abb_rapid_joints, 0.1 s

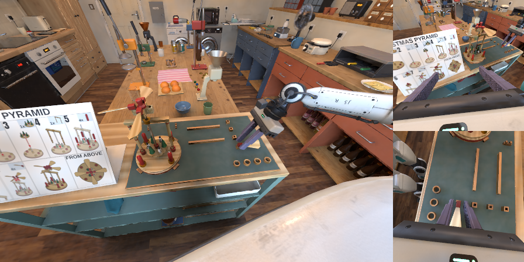R joints 77 83 -89 107 -74 65 -58, 407 -336 47, 10 41 -91, 97 -24 0, 32. L joints -21 43 75 138 -70 97 -8, 306 345 261, 65 -51 -56, -54 -83 12, 128. Torso joints 387. Base. Head -21 47. Camera 145 -28 497, 64 -24 -73, -35 -94 0
T_ROB_R: MoveAbsJ [77.2,83.0,-89.0,107.3,-73.8,64.9,-58.0], vmax, fine, tool0;
T_ROB_R: g_MoveTo 31.9;
T_ROB_L: MoveAbsJ [-20.9,43.5,74.8,137.9,-69.8,97.3,-8.2], vmax, fine, tool0;
T_ROB_L: g_MoveTo 128.0;
Set_torso [387.3];
Set_base [0.0,0.0,0.0];
Set_head [-20.6,46.6];

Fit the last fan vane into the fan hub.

T_ROB_R: MoveAbsJ [77.1,83.0,-89.1,107.4,-73.9,64.7,-57.9], vmax, fine, tool0;
T_ROB_R: g_MoveTo 0.0;
